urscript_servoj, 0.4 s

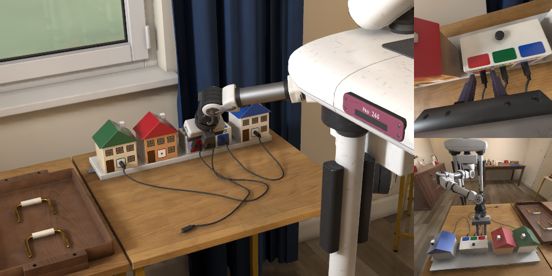R joints 36 97 -101 93 -116 63 67, 908 80 52, 57 -2 -82, -3 -100 0, 32. Torso joints 520. Base. Camera -672 776 878, 82 -38 -42, -44 -90 -4
servoj([0.6359, 1.6982, -1.7557, 1.6162, -2.0163, 1.0924, 1.1777])
rq_move(181)
set_torso([0.520])
set_base([0.000, 0.000, 0.0000])

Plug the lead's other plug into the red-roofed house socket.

servoj([0.6797, 1.7418, -1.7191, 1.7276, -1.9936, 1.1284, 1.2029])
set_base([0.000, 0.000, -0.0001])
